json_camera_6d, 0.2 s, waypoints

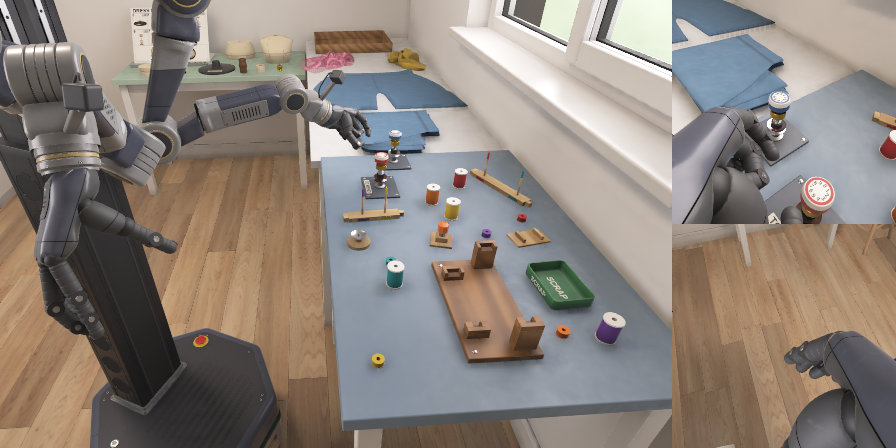R -230 68 496, 57 69 45, -50 72 -48, 96, tips 15 -12 123, 21 106 124, 4 106 125, -13 107 122, -28 104 102. L 79 -205 1110, 64 73 25, -32 54 -78, 27, tips 16 -18 107, 16 -76 107, 6 -43 74, -10 -40 66, -22 -39 60. Base. Camera 591, -1 -82 -57
{"right": {"position": [-0.230, 0.068, 0.496], "rotation": [0.657, -0.048, -0.753, -0.497, 0.723, -0.480], "gripper": 0.096, "thumb": [0.015, -0.012, 0.123], "index": [0.021, 0.106, 0.124], "middle": [0.004, 0.106, 0.125], "ring": [-0.013, 0.107, 0.122], "little": [-0.028, 0.104, 0.102]}, "left": {"position": [0.079, -0.205, 1.110], "rotation": [0.700, -0.419, -0.578, -0.317, 0.543, -0.777], "gripper": 0.027, "thumb": [0.016, -0.018, 0.107], "index": [0.016, -0.076, 0.107], "middle": [0.006, -0.043, 0.074], "ring": [-0.010, -0.040, 0.066], "little": [-0.022, -0.039, 0.060]}, "base": [0.000, 0.000, 0.000]}

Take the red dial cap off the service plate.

{"right": {"position": [-0.230, 0.068, 0.496], "rotation": [0.657, -0.048, -0.752, -0.497, 0.722, -0.481], "gripper": 0.096, "thumb": [0.015, -0.012, 0.123], "index": [0.021, 0.106, 0.124], "middle": [0.004, 0.106, 0.125], "ring": [-0.013, 0.107, 0.122], "little": [-0.028, 0.104, 0.102]}, "left": {"position": [0.092, -0.188, 1.116], "rotation": [0.700, -0.420, -0.578, -0.317, 0.543, -0.778], "gripper": 0.022, "thumb": [0.016, -0.021, 0.106], "index": [0.017, -0.073, 0.107], "middle": [0.006, -0.043, 0.073], "ring": [-0.010, -0.040, 0.065], "little": [-0.021, -0.039, 0.059]}, "base": [0.000, 0.000, 0.000]}
